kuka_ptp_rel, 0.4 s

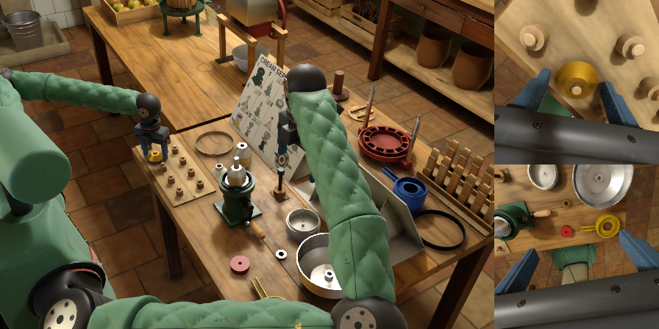R joints 120 47 -89 111 -62 103 -113, 634 -182 393, 0 0 -100, 0 -100 0, 110. L joints 117 87 -122 132 87 -85 80, 520 460 30, 0 0 -100, 58 -82 0, 69. Torso joints 466. Base. Camera 68 -828 1112, 42 64 -65, 84 -55 0

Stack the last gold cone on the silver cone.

L: PTP_REL {A1 -0.14, A2 -0.04, A3 -0.02, A4 -0.06, A5 -0.06, A6 0.11, A7 -0.02}
L: GRIP(50.0)
